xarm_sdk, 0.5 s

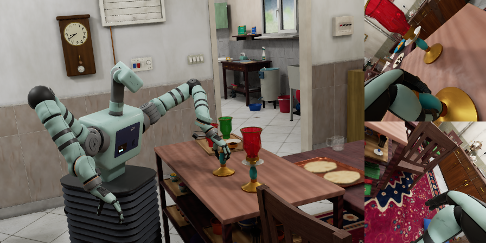R 353 -436 84, -9 1 -100, 100 1 -9, 81, tips 13 -10 103, 18 89 104, 3 90 105. L 496 242 78, 4 4 -100, -97 25 -3, 26, tips 12 -20 104, 18 -57 105, 3 -60 105. Base. Camera 1194 -1358 683, -48 85 -23, 88 47 -9
right.set_servo_cartesian([352.9, -436.0, 83.5, -174.6, -0.9, 90.3])
right.set_gripper_position(850)
right.move_thumb(12.7, -10.4, 103.3)
right.move_index(17.8, 89.0, 104.3)
right.move_middle(3.4, 89.6, 105.3)
left.set_servo_cartesian([496.4, 242.5, 78.0, -178.0, 2.6, -104.5])
left.set_gripper_position(278)
left.move_thumb(11.8, -19.5, 104.1)
left.move_index(17.8, -57.2, 104.8)
left.move_middle(3.2, -59.8, 105.4)
base.move(0.0, 0.0, 0.0)

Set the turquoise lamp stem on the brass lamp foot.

right.set_servo_cartesian([352.7, -436.9, 83.2, -174.7, -0.8, 90.3])
left.set_servo_cartesian([496.2, 247.4, 73.8, -178.5, 2.5, -92.6])
left.set_gripper_position(310)
left.move_thumb(11.8, -18.4, 104.1)
left.move_index(17.9, -58.6, 104.8)
left.move_middle(3.4, -61.9, 105.5)
base.move(-0.1, -0.1, 0.0)
